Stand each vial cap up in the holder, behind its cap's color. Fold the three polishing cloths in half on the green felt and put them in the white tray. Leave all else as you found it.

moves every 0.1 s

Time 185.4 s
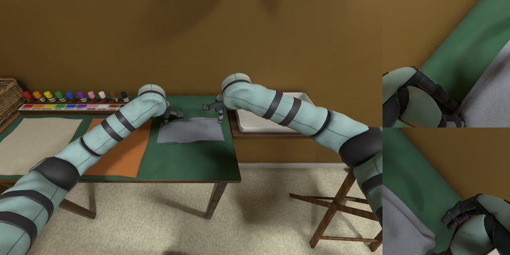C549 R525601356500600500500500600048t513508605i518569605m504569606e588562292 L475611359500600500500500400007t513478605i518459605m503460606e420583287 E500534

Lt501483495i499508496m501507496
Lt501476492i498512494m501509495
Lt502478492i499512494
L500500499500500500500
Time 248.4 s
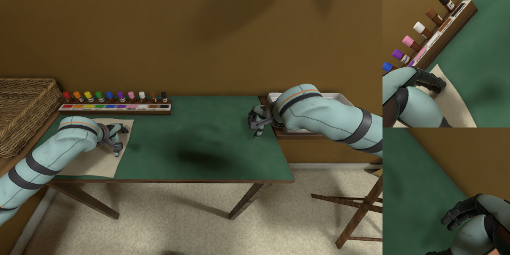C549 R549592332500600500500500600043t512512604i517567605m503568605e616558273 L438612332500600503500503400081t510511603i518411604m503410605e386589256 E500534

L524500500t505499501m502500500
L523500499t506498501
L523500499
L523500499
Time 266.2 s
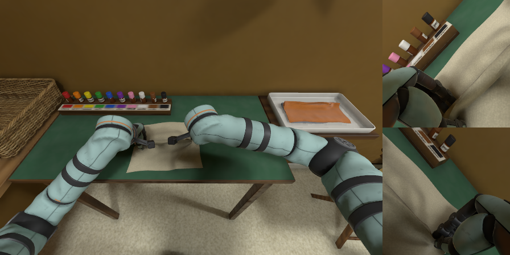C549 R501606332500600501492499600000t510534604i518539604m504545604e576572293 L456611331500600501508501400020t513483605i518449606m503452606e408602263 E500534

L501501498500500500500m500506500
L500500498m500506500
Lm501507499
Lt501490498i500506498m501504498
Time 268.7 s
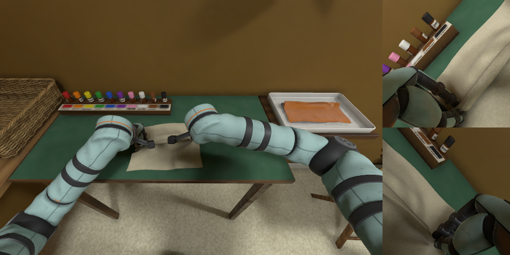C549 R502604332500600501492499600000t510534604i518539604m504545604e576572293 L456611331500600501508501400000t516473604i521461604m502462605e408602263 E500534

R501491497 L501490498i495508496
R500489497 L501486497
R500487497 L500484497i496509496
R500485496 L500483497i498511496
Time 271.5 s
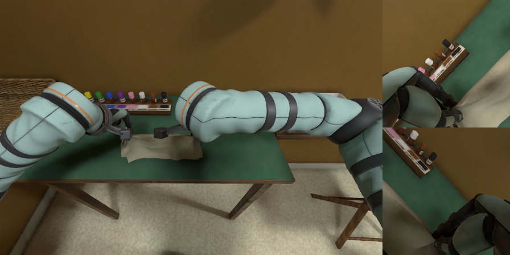C549 R502581318500600500500500600000t510534604i518539604m504545604e576549298 L455582317500600500500500400000t515470604i518459605m503463605e392574275 E500534

hold
R501500502 L501499503
R501502506 L500501506
R501504509 L500503509
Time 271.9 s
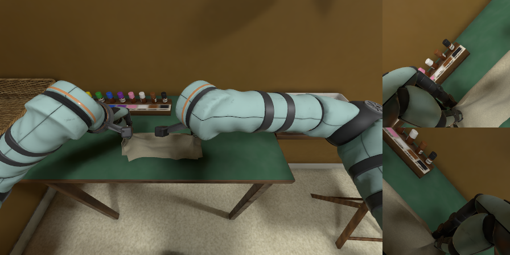C549 R502582320500600500500500600000t510534604i518539604m504545604e576551298 L455583319500600500500500400000t515470604i518459605m503463605e393575275 E500534

R502505511 L500505512
R502507514 L500507515500500501500e513517501
R502509517 L500508517e515519501
R502510517 L500508517e515518501
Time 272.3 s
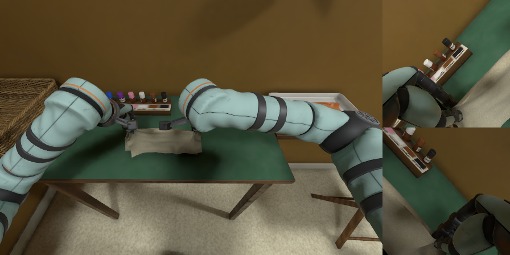C549 R502586327500600500500500600000t510534604i518539604m504545604e576556297 L454586327500600499500499400000t515470604i518459605m503463605e398581275 E500534

R501510517 L500509517
R501510517 L500510517
R501511516e497517496 L500510516
R501511515 L501511516
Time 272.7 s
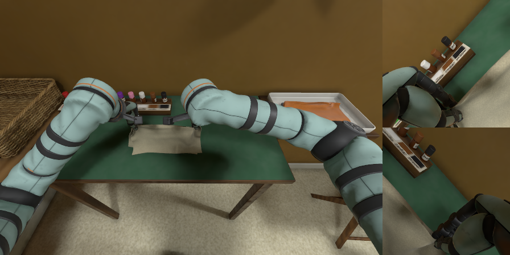C549 R502592335500600499500501600000t510534604i518539604m504545604e575563296 L454592335500600499500499400000t515470604i518459605m503463605e403587275 E500534

R501512515 L501512516
R501513515 L500513515
R501513515 L501513514
R500514514 L501513513
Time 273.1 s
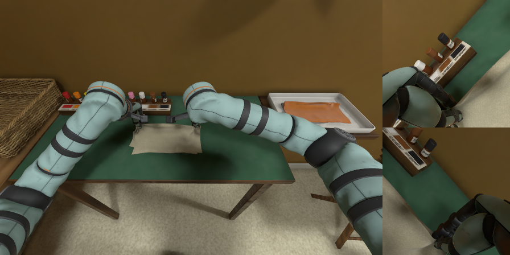C549 R502598342500600500500500600000t510534604i518539604m504545604e573567295 L454598342500600499500499400000t515470604i518459605m503463605e406590275 E500534

R500515513 L500514513
R501514511 L500514512
R501514510 L501514510
R501512508 L501512508
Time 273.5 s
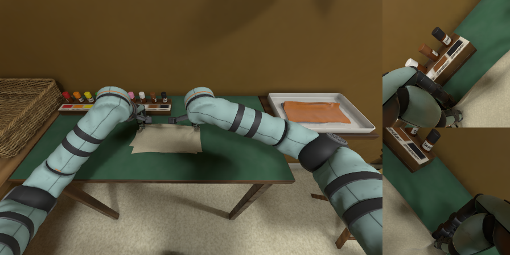C549 R502605347500600500500500600000t510534604i518539604m504545604e571570295 L454605347500600499500499400000t515470604i518459605m503463605e408591274 E500534

R501510506 L500509506
R500507504 L500507504
R500504502 L500504502
R500501501 L500501500
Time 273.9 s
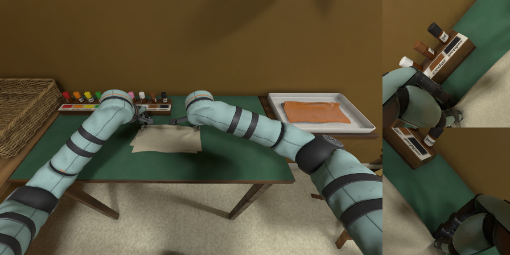C549 R502609349500600500500500600000t510534604i518539604m504545604e571572294 L454608349500600500500500400000t515470604i518459605m503463605e408592274 E500534

R501499500
L501499499
hold
hold
Rt504514494i498491495m500498498 L500498499t499486495i499510496m501501499
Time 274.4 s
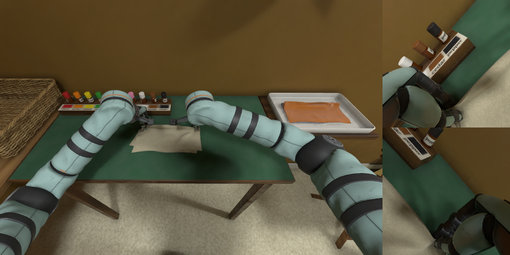C549 R502609349500600500500500600000t510534604i518539604m504545604e571572294 L455609349500600500500500400000t515470604i518459605m503463605e409592274 E500534

Rt503498500i500509502m500510501 Lt498500499i500494501m500488502
Rt503480502i501527503m500521502 Lt498517501i500479502m500472502
Rt503472501i500529501m500523501 Lt498523501i499472501m500467502
Rt502475500 Lt499522500i499473499m501478499
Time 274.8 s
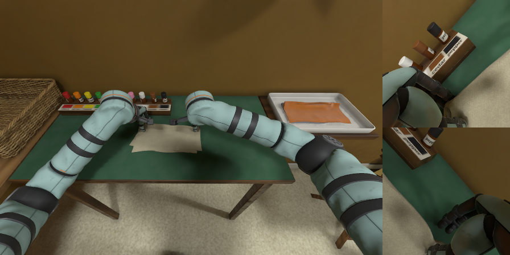C549 R503609349500600500500500600036t513515605i518563607m504565606e571572294 L454609349500600500500500400036t513486605i518439608m503435607e409592274 E500534

Rt500486499i499513498m500510499 Li499484498m501488498
Rt500495500 Lt500505499i500492498
hold
Ri500501500
hold
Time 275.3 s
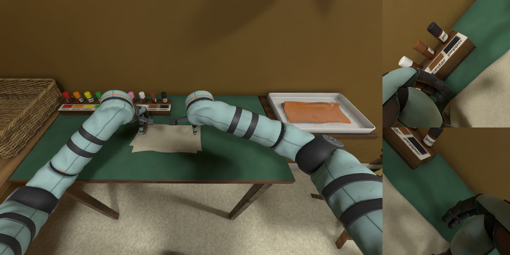C549 R502609349500600500500500600053t513507605i518572605m504572605e571572294 L454609349500600500500500400053t513494604i518428606m503428605e408592274 E500534

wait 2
R500499501 L501499500
R499500505500500501500 L501500502
R499502506 L501500503
R499503506 L502501503
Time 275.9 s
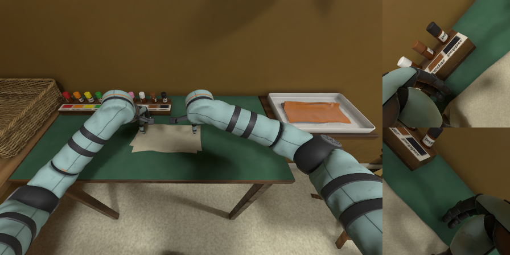C549 R502610351499600500500500600053t513507605i518572605m504572605e570572294 L455609351500600500500500400053t513494604i518428606m503428605e409592275 E500534

R500503504 L501502502
R501503501 L500502500
R500504499 L501502499
R500504499 L501501499
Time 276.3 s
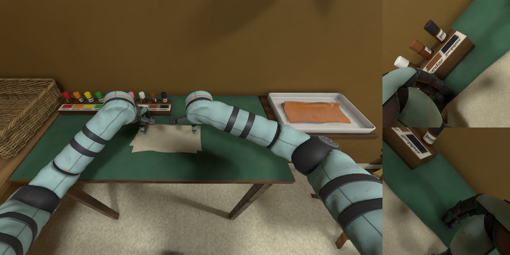C549 R502611353499600500500500600053t512507605i518572605m504572605e569573294 L455611351500600500500500400053t513494604i518428606m503428605e409593275 E500534

R501505499 L500500499
R501504499 L500500499
R501503499t501500500 L500500500
R501502499 L501500500
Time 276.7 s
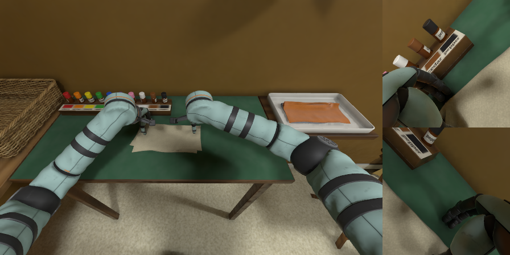C549 R502612353499600499500501600053t512507605i518572605m504572605e568573295 L455612352500600500500500400053t513494604i518428606m503428605e409593275 E500534

L501500500
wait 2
Rt501503500i500498500m500497500 Lt500496501i500502500m500503500
R500501498t501505500i500496500m500495500 Lt500494500i500504500m500505500
R500501497i500496500 L500500500i500504500
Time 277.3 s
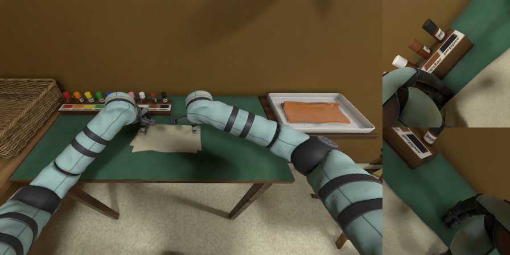C549 R502612353499600499500501600050t512508604i518571605m504570605e568573295 L455612352500600500500500400051t512494605i518429606m503431605e410593275 E500534

R501501496t501505500i500495500m500495500 L500500501t500495500i500505500m500505500
R501501497t501505500i500495500m500495500 L500500502t500495500i500505500m500505500
R500501497t500505500i500495500m500495500 Lt500495500i500505500m500505500
R500501497i500495500m500495500 L500500501i500505500m500505500
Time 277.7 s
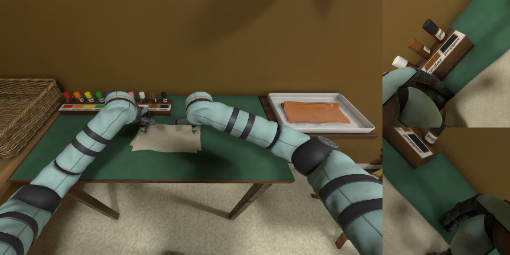C549 R502612352499600500500500600040t512511604i518565606m504564605e569573294 L455612352500600500500500400044t512492604i518434606m504437605e410593275 E500534

R500501497t501504500i500495500m500495500 L500500501t500494500i500506500m500505500
R501501497t501504500i500494500m500495500 L500500501i500506500m500505500
R501501496t501504500i500494500m500495500 L500500501t500494500i500506500m500505500
R501501496t501504500i500494500m500495500 L501500501i500507499m500505500
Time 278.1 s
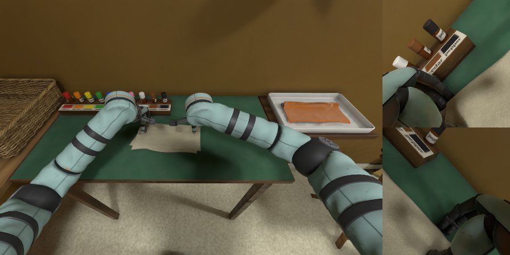C549 R502612351499600500500500600030t512515604i518558606m504558605e569573294 L455612353500600500500500400037t512490604i518439606m504443605e410592275 E500534

R501501497t501504500i500494500m500495500 L501500501t500494500i500507499m500505500
R500501497i500494500m500495500 L500500501i500507500m500505500
R500501497t500504501i500494500m500495500 L500501501t501494500m500505500
R501501497i500494500m500495500 L500501501t501493500i500505500m500505500
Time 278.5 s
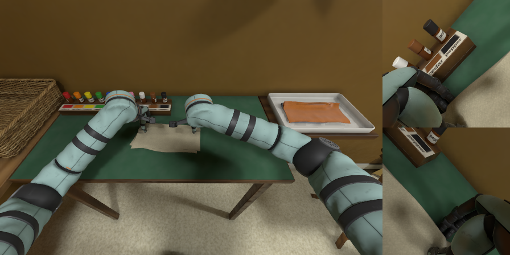C549 R502612350499600500500500600020t512519604i518551606m504552605e570574294 L455612354500600500500500400029t512489605i518446606m504448605e410592276 E500534

R501502496t501504501i500494500m500495500 L500500501t501498500i500506500m500505500
Rt501505500i500493500m500495500 L501501502i500507500m500505500
Rt501506500i500493499m500494500 L501501501i500506500m500506500
R501502499t501506500i500493498m500494500 Li499507500m500506500
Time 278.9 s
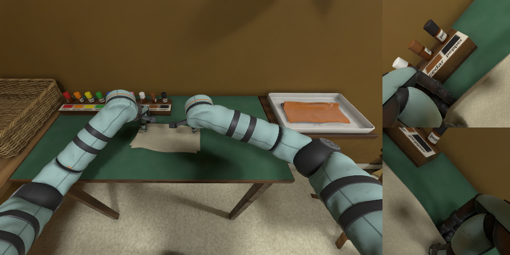C549 R502612349499600500500500600010t512523605i518544606m504547606e570574294 L455612354500600500500500400024t512490605i518453606m504454606e411592276 E500534

Rt501502500i500494498m500494499 Li499507499m500506500
Rm500494499 Li500507498m500506499
Rt501504499i500501500m500497499 Lt501494500i500503499m500501499
Rt501512497i499498499m500497498 Lt501487499i499505498m500502498
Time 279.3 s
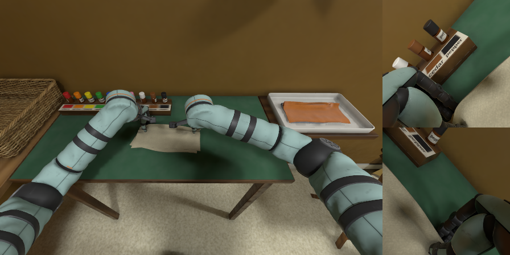C549 R502611349499600500500500600004t512524605i518539604m504542606e570574294 L455612354500600500500500400017t512490605i518460605m504461605e410592276 E500534

Rt502520494i499493497m500495497 Lt502480497i499508497m500503498
Rt503524491i499490495m500493496 L500501500t502476495i499511495m501506497
Ri499490495 Lt502481495i499509495m501506498
R501502499i499490495 Lt501484496i499508496m500505499
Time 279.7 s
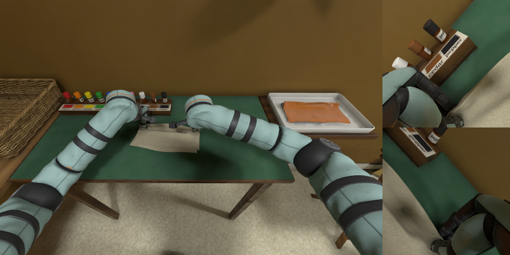C549 R502612349499600500500500600000t512528604i517539604m503541605e570574294 L455612354500600500500500400000t513477603i516464603m505464603e410592276 E500534

Rt503521492
Ri499489495
Lt502483495m501503498
hold
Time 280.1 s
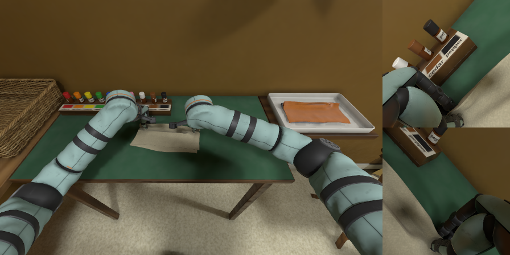C549 R502612349499600500500500600000t512529604i518539604m503541605e570574294 L455612354500600500500500400000t513476604i517465603m503465604e410592276 E500534

Rt503521492
hold
hold
R501500500m501493497 L500499499
R501497499 L500496498
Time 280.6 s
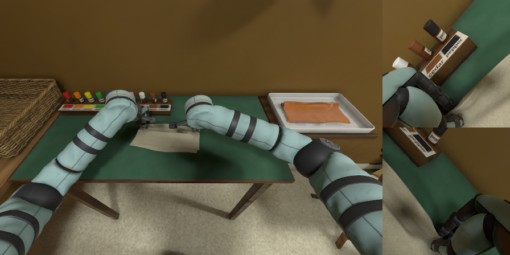C549 R502612349499600500500500600000t512529604i518539604m503541605e570574294 L455612354500600500500500400000t513476604i517464603m505465604e410592276 E500534

R501493499t503522492 L501491498
R501488498i498488494 L501486496
R501483496 L500482494
R501479495m501494497 L500479493
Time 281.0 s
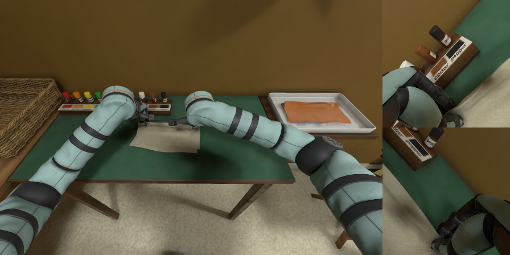C549 R502607348499600500500500600000t512530604i518540605m503540605e571572294 L455607352500600500500500400000t513476604i518464603m505465604e410591276 E500534

R500476495 L501476493
R500474495t502521492 L501474492
R501474494 L500474490
R501474493m501494496 L500474489
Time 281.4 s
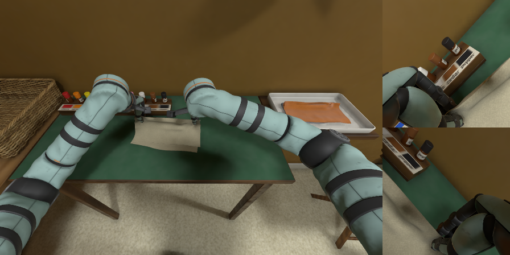C549 R502597346499600500500500600000t512530604i518540605m503540605e571567295 L455596349500600500500500400000t513476604i518464603m505465604e409588278 E500534

R501474493i497487493 L501473489
R500473492500500499500t503521491i497486493m502493496 L501474489
R500474491m502494497 L500474489
R501475491 L500474488
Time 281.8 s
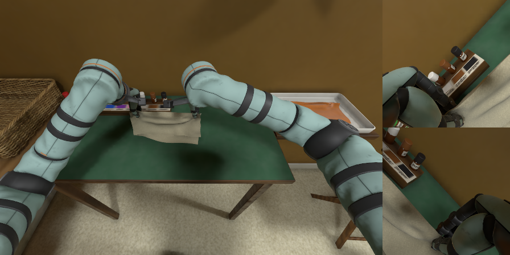C549 R502586343500600500500500600000t513531604i519540605m504540605e571561297 L455586345500600500500500400000t513476604i518464603m505465604e408583281 E500534

R501476491m500493496 L501475488
R501477491t502521491 L501478488
R501480492 L500480490
R501483493 L501483491
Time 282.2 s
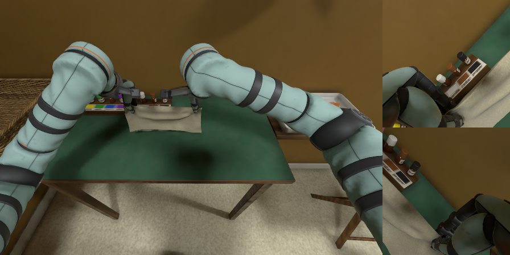C549 R502577340500600500500500600000t513530604i519540605m506540605e572555298 L455576340500600500500500400000t513476604i518464603m505465604e405576283 E500534

R500487495 L501487493
R500490496t502522491 L500490495
L500494497
L501497498
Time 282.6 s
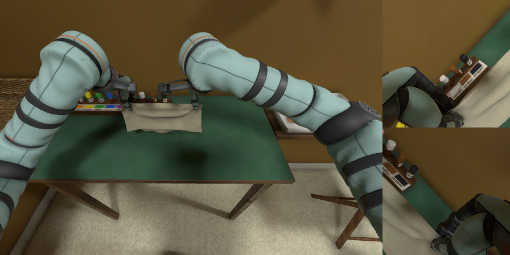C549 R502573338500600500500500600000t513530604i519540605m506540605e572551299 L455572338500600500500500400000t513476604i518464603m505465604e403572284 E500534

hold
hold
hold
hold
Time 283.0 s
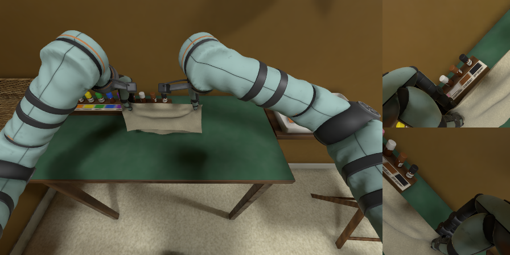C549 R502573338500600500500500600000t513530604i519540605m506540605e572551299 L455572338500600500500500400000t513476604i518464603m505465604e403571284 E500534

hold
hold
B500498500
B501491500
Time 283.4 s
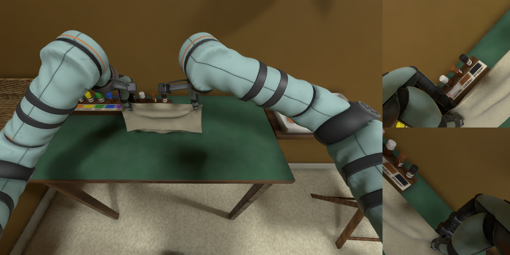C549 R502573338500600500500500600000t513530604i519540605m506540605e572551299 L455572338500600500500500400000t513476604i518464603m505465604e403571284 E500534

B502483500
R505498499 L505498499500500500500 B503474500
B504466500
B505459500
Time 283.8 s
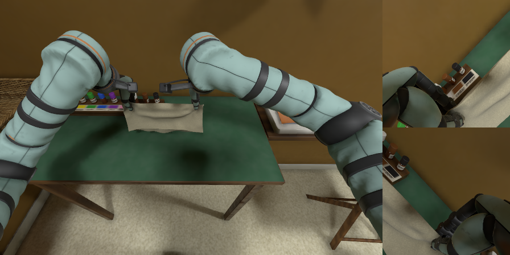C549 R503573338500600500500500600000t513530604i519540605m506540605e573551299 L456573338500600500500500400000t513476604i518464603m505465604e404572284 E500534

B505452500
B506446499
B507441499
B507437500
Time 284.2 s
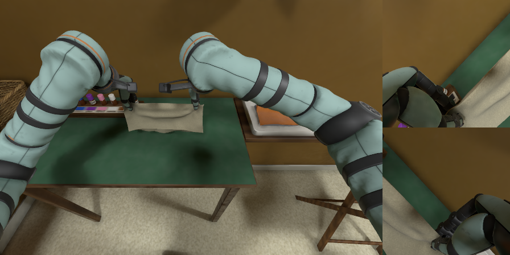C549 R503573338500600500500500600000t513530604i519540605m506540605e573551299 L455573338500600500500500400000t513476604i518464603m505465604e404572284 E500534

B507434500
B508432499
B508432499
B508432500
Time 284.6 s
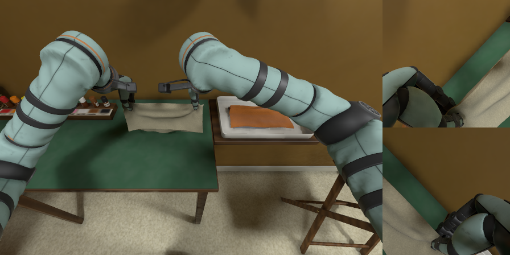C549 R502573338500600500500500600000t513530604i519540605m506540605e572551299 L455572338500600500500500400000t513476604i518464603m505465604e403572284 E500534

B508433500
B507436500
B507440499
B507443499
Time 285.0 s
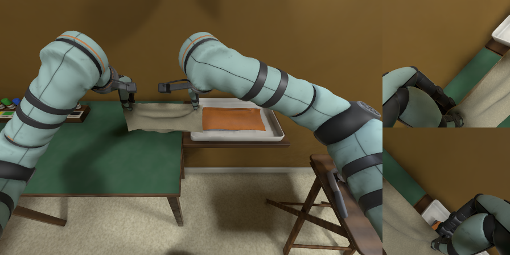C549 R502573338500600500500500600000t513530604i519540605m506540605e571551299 L455572338500600500500500400000t513476604i518464603m505465604e402572284 E500534

B506449500
B505456500
B504463500
B503471500
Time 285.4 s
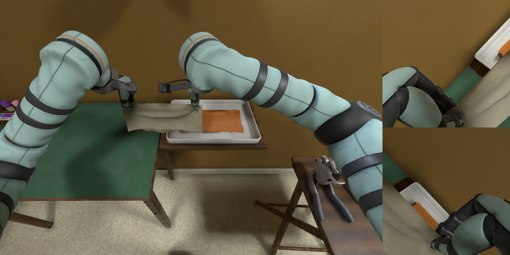C549 R502573338500600500500500600000t513530604i519540605m506540605e571551299 L455572338500600500500500400000t513476604i518464603m505465604e402572284 E500534

B502479500
B501488500
hold
hold
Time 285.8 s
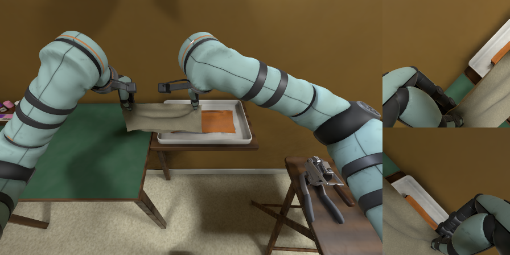C549 R502573338500600500500500600000t513530604i519540605m506540605e571551299 L454572338500600500500500400000t513476604i518464603m505465604e402572284 E500534

hold
hold
hold
hold
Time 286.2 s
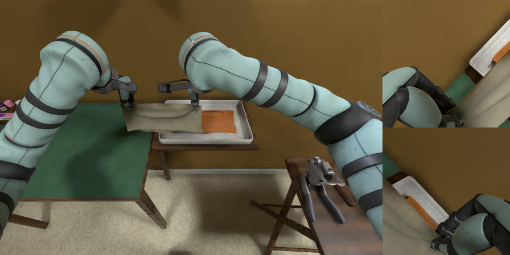C549 R502573338500600500500500600000t513530604i519540605m506540605e572551299 L455573338500600500500500400000t513476604i518464603m505465604e403572284 E500534

hold
hold
R505498499 L505498499
R511498498 L510497498
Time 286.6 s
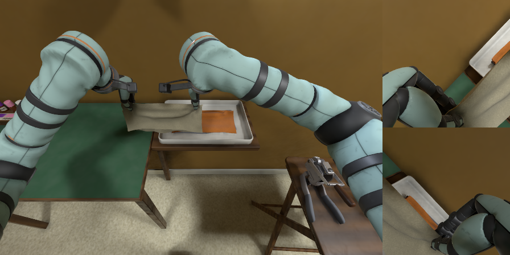C549 R503573338500600500500500600000t513530604i519540605m506540605e573551299 L456573338500600500500500400000t513476604i518464603m505465604e404571284 E500534

R516497498 L516497498
R519496499 L520496498
R523496499 L523496499
R525496498 L525496499e519497511
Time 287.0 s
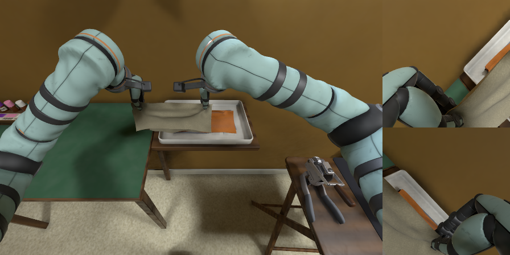C549 R511572338500600500500500600000t513530604i519540605m506540605e580551297 L464572338500600500500500400000t513476604i518464603m505465604e408569288 E500534

R526497498 L526496498e521498511
R526497499 L526496498
R526496499 L526496498e516490509
R526496499 L526496498e514486509
